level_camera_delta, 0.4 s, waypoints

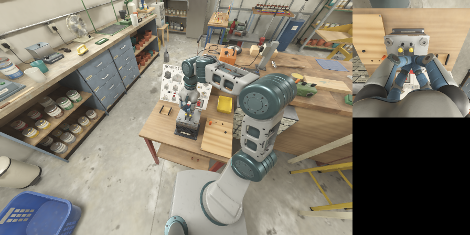R 67 520 461, 0 100 0, -45 0 89, 1, tips 0 -10 159, 11 0 159, 0 10 158, -11 0 158. Base. Camera 747, 0 80 60, 100 0 0

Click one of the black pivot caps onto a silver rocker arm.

R500492500500500500499t500509496i488500494m500489495r512500494 B500500500
